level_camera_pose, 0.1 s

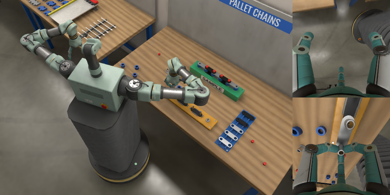R 128 1373 1015, -1 100 1, -86 0 -51, 12, tips 0 -14 132, 12 7 132, -12 6 132. L -544 1284 1287, 0 100 0, 93 0 -36, 142, tips 0 82 147, 71 -41 147, -71 -41 147. Base. Camera 2294, -3 83 56, 100 4 0
R532843504499600501414500449012t500500500i500500500m500500500 L364821572500600500593500464142t500500500i500500500m500500500 B500500500

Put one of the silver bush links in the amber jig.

R533844502500600500414500449000t500513490i482490484m520489482
